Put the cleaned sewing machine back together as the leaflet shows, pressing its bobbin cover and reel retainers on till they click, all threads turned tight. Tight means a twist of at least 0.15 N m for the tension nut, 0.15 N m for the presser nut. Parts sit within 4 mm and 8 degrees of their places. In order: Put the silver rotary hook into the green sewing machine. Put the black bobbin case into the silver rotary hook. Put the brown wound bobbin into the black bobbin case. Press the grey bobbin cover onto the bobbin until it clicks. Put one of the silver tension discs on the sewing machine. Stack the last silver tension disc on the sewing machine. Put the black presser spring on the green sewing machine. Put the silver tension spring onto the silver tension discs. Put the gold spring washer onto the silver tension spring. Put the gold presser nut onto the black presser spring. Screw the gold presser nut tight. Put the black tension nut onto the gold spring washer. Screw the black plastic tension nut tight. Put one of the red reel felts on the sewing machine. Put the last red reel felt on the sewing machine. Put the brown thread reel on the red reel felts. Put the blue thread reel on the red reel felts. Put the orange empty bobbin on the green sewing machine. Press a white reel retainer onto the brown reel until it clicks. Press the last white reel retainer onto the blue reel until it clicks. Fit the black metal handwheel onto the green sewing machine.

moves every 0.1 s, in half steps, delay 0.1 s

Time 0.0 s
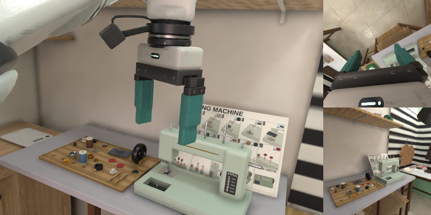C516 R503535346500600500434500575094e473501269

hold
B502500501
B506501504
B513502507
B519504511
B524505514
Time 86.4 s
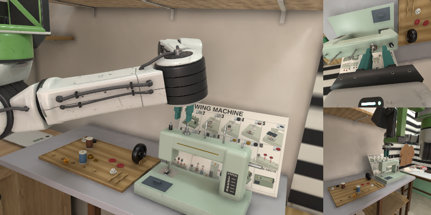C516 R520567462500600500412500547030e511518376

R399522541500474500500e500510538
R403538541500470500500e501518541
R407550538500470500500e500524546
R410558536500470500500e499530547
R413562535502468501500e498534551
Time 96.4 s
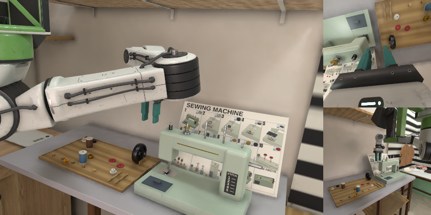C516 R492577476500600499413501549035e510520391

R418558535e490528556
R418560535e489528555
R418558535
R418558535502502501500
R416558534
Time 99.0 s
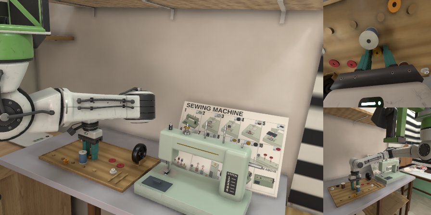C516 R431631502500600500413500550035e486552439

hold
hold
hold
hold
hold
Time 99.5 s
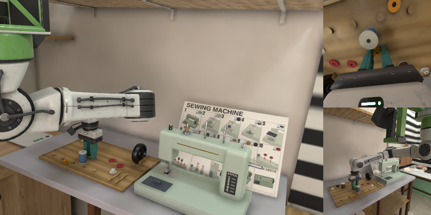C516 R431631502500600500413500550024e486551439

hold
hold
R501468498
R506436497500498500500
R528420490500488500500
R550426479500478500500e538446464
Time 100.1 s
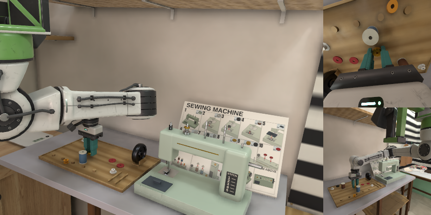C516 R431624502500600500413500550024e487548439

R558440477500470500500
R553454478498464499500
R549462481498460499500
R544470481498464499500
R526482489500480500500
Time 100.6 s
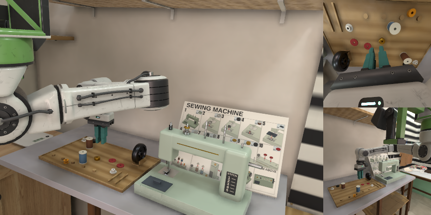C516 R444609497500600500403500523014e496538429

hold
hold
R496512512500504500521
R493522521500510500500
R491526525500520500500
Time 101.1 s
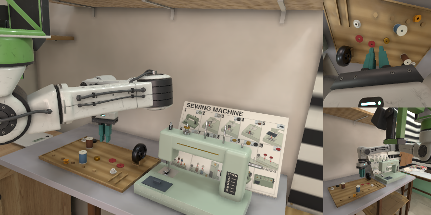C516 R448608496500600500401500515014e498537427

R492524523500528500500e485510524
R492524523500530500500
R494524524500532500500
R492524523500532500500
R492524523500530500500
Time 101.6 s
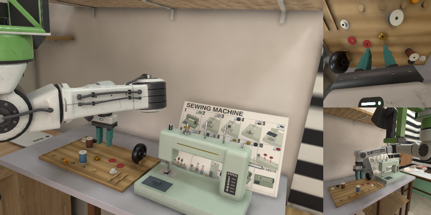C516 R446615503500600500408500538035e493541432

R491526525500518500500
R494524524
R494516515
hold
hold
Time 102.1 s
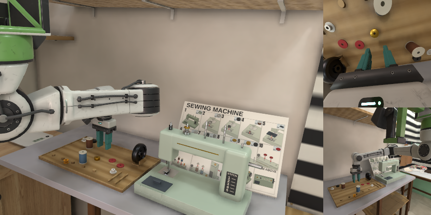C516 R444621508500600499414500551035e489546437

hold
hold
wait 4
R488502480
R476506460500498500500e511496488
R473506454
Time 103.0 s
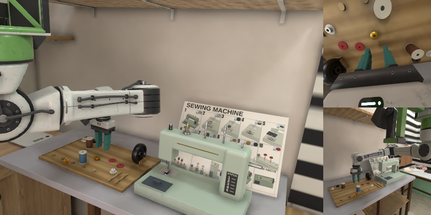C516 R442622506500600500414500550035e490546437

R480508462
R488524475
R496538491
R498538499
R500530500
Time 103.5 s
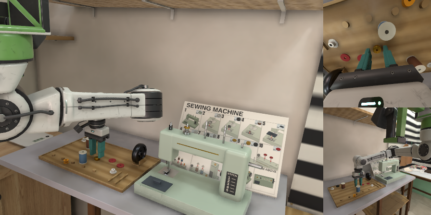C516 R438628499500600500413500550035e491549434

R500516500
hold
hold
R500498500501498498479
hold
R498500499500500500500
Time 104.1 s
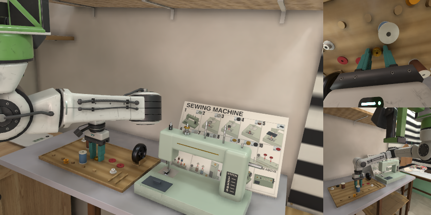C516 R438631499500600500413500549035e491552434

hold
hold
hold
hold
hold
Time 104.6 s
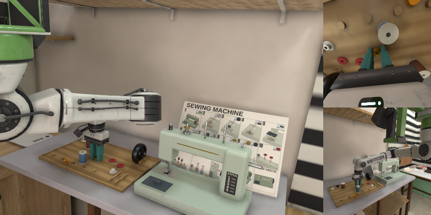C516 R438631499500600500413500549023e491552434

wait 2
R503466499e505474498
R506436497500498500500e509458496
R526420489500490500500e523446478
R544426481500478500500
R550440479500468500500
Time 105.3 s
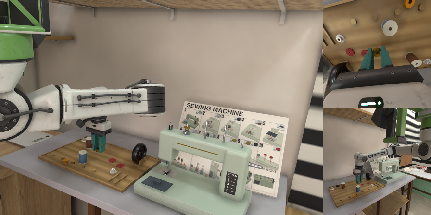C516 R442618498500600500411500545023e493544432

R546454482498464499500
R543464482498462499500
R543464482500462500500
R544466481500462500500e518472467
R544466481499462502500
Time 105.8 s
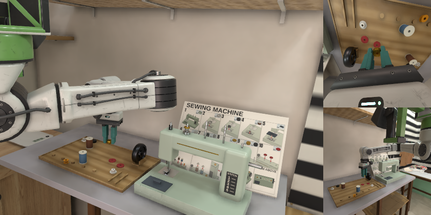C516 R454607493500600500401500513022e500536422

R543466482499460502500
R545466483500460500500
R543466482499462497500
R544466481498462499500e514476466
R543466482500462500500
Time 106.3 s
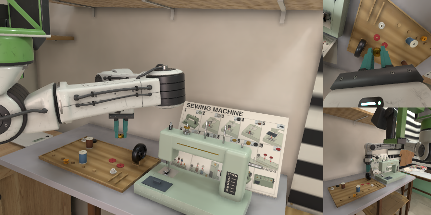C516 R466598488500600500403500477022e505531413

R544466481500462500500
R544468481500460500500
R543466482500460500500
R543466482500462500500
R543466482498462499500e506482472
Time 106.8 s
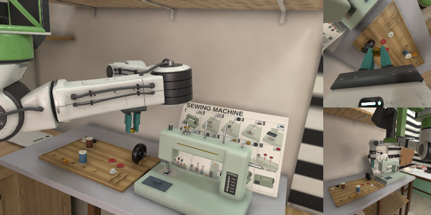C516 R478589483500600500417500444022e508527403

R544466481500462500500e505478469
R544466481500462500500e505484469
R544466481500462500500
R543464482500462500500
R543466482500460500500
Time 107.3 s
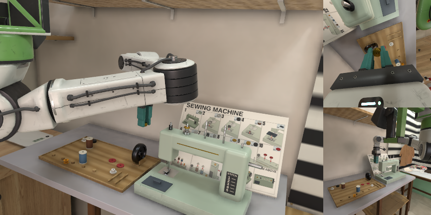C516 R489580478500600500441500419022e510523395

R543466482500460500500
R543466482498462499500
R546466482501462498500e502486476
R553462478501462498500
R560456473500466500500
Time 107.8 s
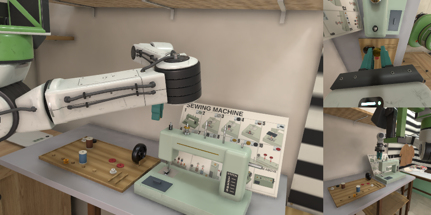C516 R501571474500600500474500404022e511521389

R558460477500480500500
R549468481500492500500
R527482487
R509492496
hold
